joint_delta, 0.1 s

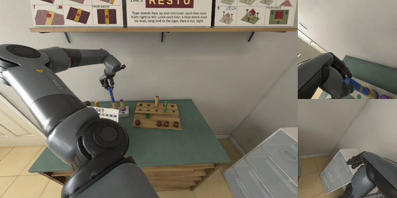R joints 74 83 -41 124 81 -89 59, 543 -205 431, 0 0 -100, 100 0 0, 96, tips 17 -13 122, 29 106 123, 6 107 125, -18 107 121. L joints 62 131 -86 86 -99 74 -92, 265 741 260, 0 0 -100, 40 -92 0, 13, tips 17 -31 123, 25 -61 125, 6 -61 125, -14 -43 56. Torso joints 666. Base. Head 52 37. Camera 104 69 635, 49 63 -60, 79 -62 0

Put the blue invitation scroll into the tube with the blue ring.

L495495492502500488510487t502481493i499511496m500510496r500500500 B500500500
